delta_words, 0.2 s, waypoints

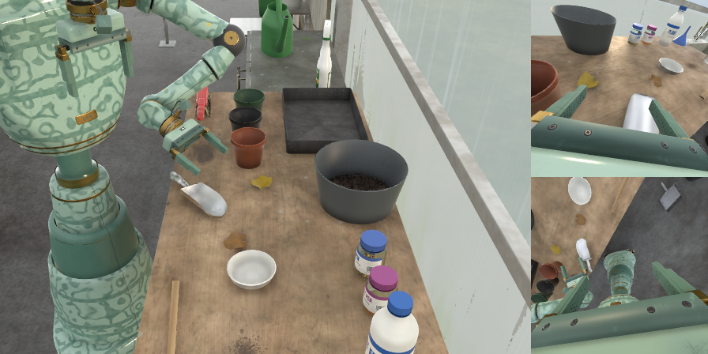R -311 429 914, 0 100 0, -69 0 -72, 110. L -145 775 1160, 76 43 -49, -54 2 -84, 110. Camera 872, 0 58 81, 100 -1 0

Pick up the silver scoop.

R right 0 L left 47 down 3 near 3 cw 9
